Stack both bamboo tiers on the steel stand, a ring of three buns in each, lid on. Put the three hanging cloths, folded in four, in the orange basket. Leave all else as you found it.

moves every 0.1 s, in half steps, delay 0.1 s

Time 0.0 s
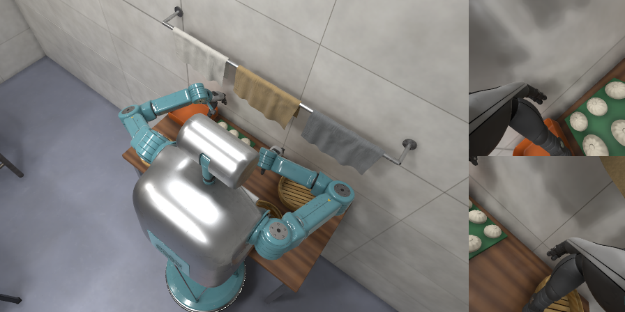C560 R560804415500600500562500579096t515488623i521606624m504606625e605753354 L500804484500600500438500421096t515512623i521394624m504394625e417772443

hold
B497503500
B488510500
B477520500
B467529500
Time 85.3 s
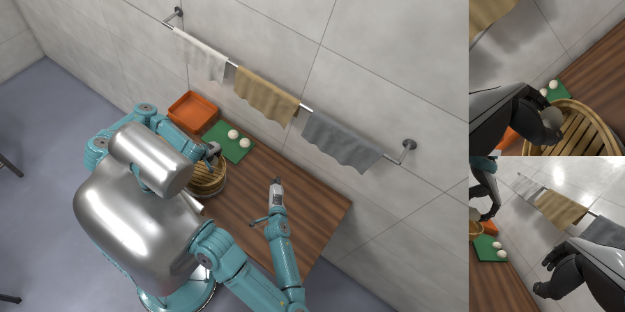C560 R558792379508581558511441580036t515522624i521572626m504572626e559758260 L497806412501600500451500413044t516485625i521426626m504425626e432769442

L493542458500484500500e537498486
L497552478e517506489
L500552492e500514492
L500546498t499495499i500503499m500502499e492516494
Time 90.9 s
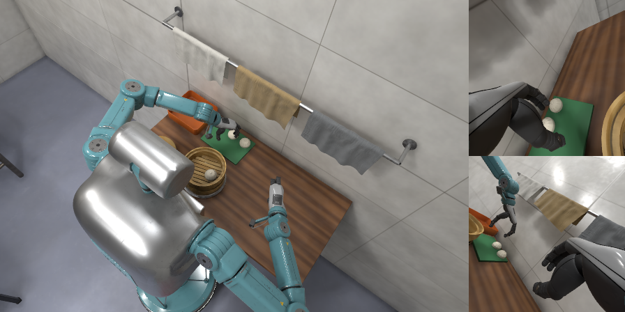C560 R558792379508581558511442580036t515522624i521572626m504572626e559758260 L515814456500600500404500474064t515493625i521414625m504414625e421747453

L526550567500524500500t500501500i500499500m500499500
L524552563502518498500t500501500
L522554557502512498500t500501500i500499500m500499500
L515556545
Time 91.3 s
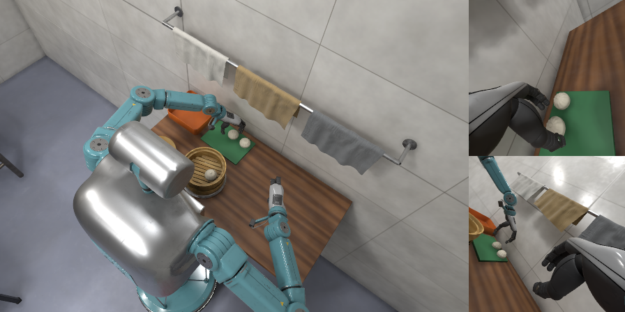C560 R558792379508581558511442580036t515522624i521572626m504572626e559758260 L520826470500600499401500487066t515493625i521413625m504412625e430754449

L510556531
L505548516
L502536504
L500520500
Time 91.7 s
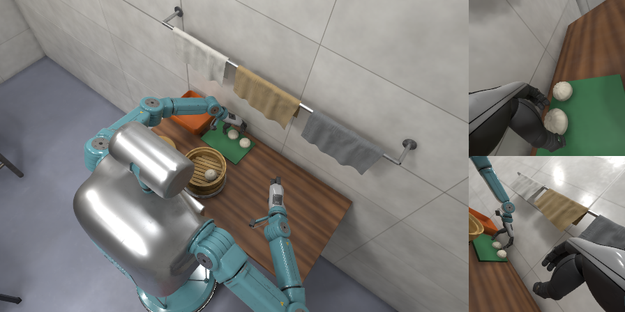C560 R558792379508581558511442580036t515522624i521572626m504572626e559758260 L521835473500600499401500488066t515494625i521413625m504412625e437762444

hold
hold
hold
L500510500
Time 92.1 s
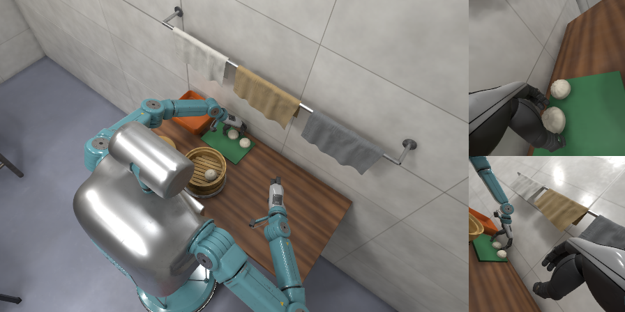C560 R558792379508581558511441580036t515522624i521572626m504572626e559758260 L521836473500600500401500488066t515494625i521413625m504412625e437762444

L500518500
L500516500
hold
hold
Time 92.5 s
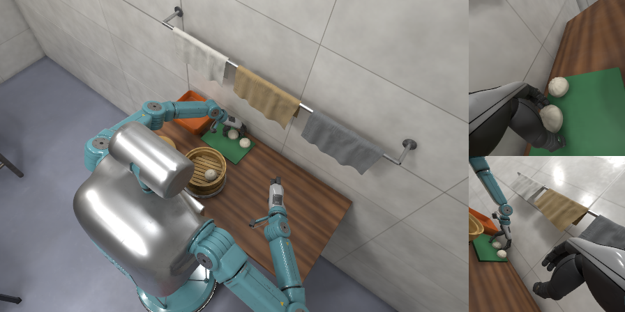C560 R558792379508581558511441580036t515522624i521572626m504572626e559758260 L521838473500600500401500488066t515494625i521413625m504412625e438764443

hold
Lt500496500i500505500m500505500
hold
Lt500496500m500505500
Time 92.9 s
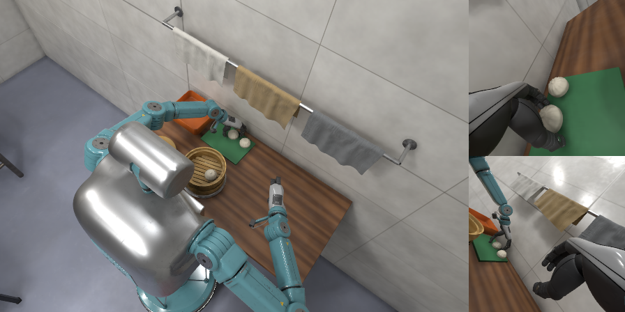C560 R558792379508581558511441580036t515522624i521572626m504572626e559758260 L521838473500600500401500488060t515491625i521416625m504416625e438764443

Lt500496500i500505500m500505500
Lt500496500i500505500m500505500
Li500505500m500505500
Lt500496500i500505500m500505500
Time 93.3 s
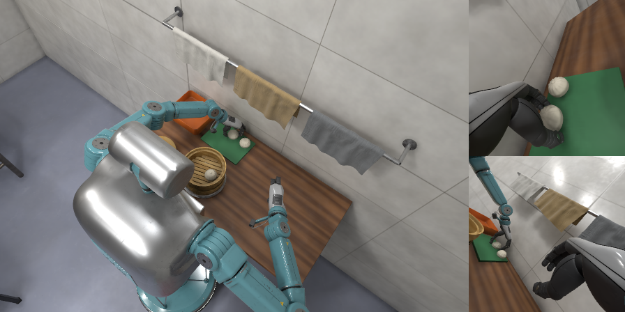C560 R558792379508581558511441580036t515522624i521572626m504572626e559758260 L521838473500600500401500488050t515487625i521422626m504422626e438764443

Lt500496500i500505500m500505500
Lt500499500i500501500m500501500
Lt500495499i500502499m500501499
Lt500494499
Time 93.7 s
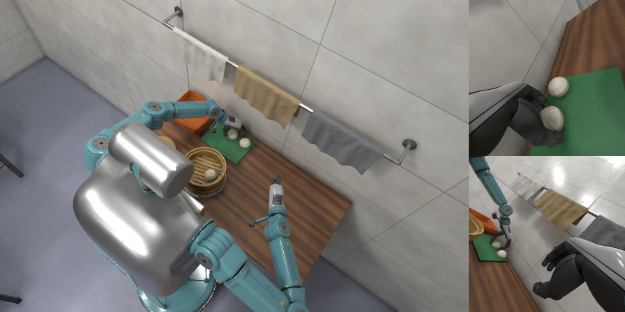C560 R558792379508581558511441580036t515522624i521572626m504572626e559758260 L521838473500600500401500488049t515487625i521423625m504423626e438764443

Lt500493499i500504499m500502499
Lt500495500m500503500
hold
hold
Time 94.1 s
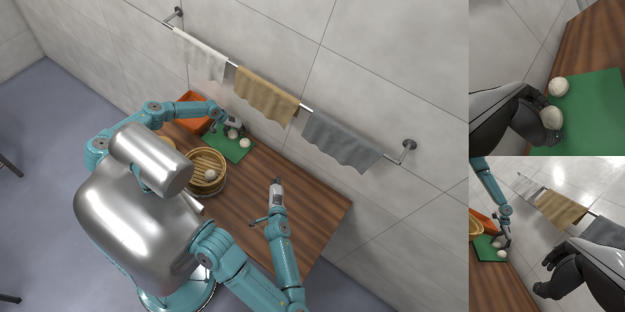C560 R558792379508581558511441580036t515522624i521572626m504572626e559758260 L521838473500600500401500488047t515486624i521424625m504424625e438764443

L500482500
L500464500e489472517
L500448500500504500500
L496442496500506500500t500494499i499504500m500502499
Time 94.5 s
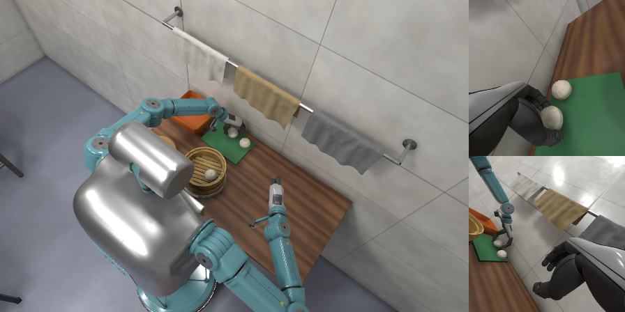C560 R558792379508581558511441580036t515522624i521572626m504572626e559758260 L521830473501600500401501489046t515485625i521424625m504424625e436759445

L491440487500512500500
L483442477500516500500
L476442465498518500500
L469444456498518502500
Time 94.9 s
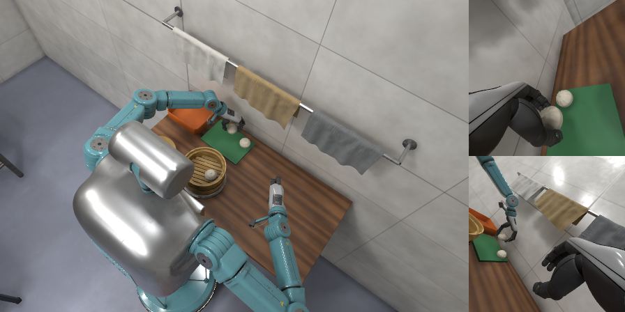C560 R558792379508581558511441580036t515522624i521572626m504572626e559758260 L518820469501600500400501499045t515485624i521425625m504425625e428753450

L465450448500518502500e449466519
L460456442500518500500e449466517
L458462440498518500500e451472513
L460470440498518500500e456480509
